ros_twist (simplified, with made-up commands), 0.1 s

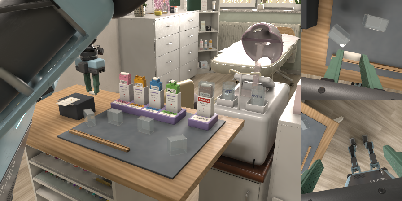R 430 33 507, 0 0 -100, 0 -100 0, 110. L 231 612 166, 0 0 -100, 73 -69 0, 31. Base. Camera 288 -479 534, 14 92 -37, 99 -17 -4

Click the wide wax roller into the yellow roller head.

right_twist: {linear: {x: 0.000, y: 0.000, z: 0.000}, angular: {x: 0.00, y: 0.00, z: 0.00}}
right_gripper: {position: 0.110}
left_twist: {linear: {x: 0.176, y: 0.109, z: 0.095}, angular: {x: 0.00, y: 0.00, z: 0.00}}
left_gripper: {position: 0.020}
cmd_vel: {linear: {x: 0.000, y: 0.000}, angular: {z: 0.00}}
